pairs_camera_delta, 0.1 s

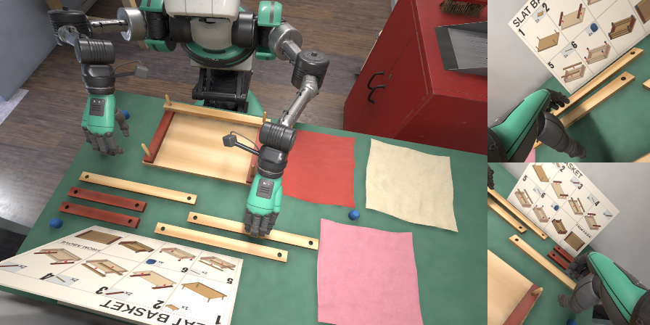R -323 -56 676, -1 47 88, -12 87 -47, 39, tips 15 20 124, 21 73 125, 4 73 125, -12 74 121, -28 76 109. L 30 124 659, -1 48 88, 24 -85 46, 90, tips 15 6 125, 22 -99 126, 4 -99 126, -13 -100 122, -27 -96 106. Base. Camera 1511, 1 -48 -88

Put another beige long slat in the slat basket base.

R: position x=-31 y=+23 z=-12 rotation rx=+0.0 ry=+0.2 rz=+0.4 grip=-5 thumb thumb_x=+0 thumb_y=+6 thumb_z=-1 index index_x=+0 index_y=-2 index_z=+0 middle middle_x=+0 middle_y=-1 middle_z=+0 ring ring_x=+0 ring_y=-1 ring_z=+0 little little_x=+0 little_y=-1 little_z=+0 | L: position x=-1 y=+8 z=+10 rotation rx=+0.0 ry=-0.2 rz=-0.4 thumb thumb_x=+0 thumb_y=+0 thumb_z=+0 index index_x=+0 index_y=+0 index_z=+0 middle middle_x=+0 middle_y=+0 middle_z=+0 ring ring_x=+0 ring_y=+0 ring_z=+0 little little_x=-1 little_y=-3 little_z=-2
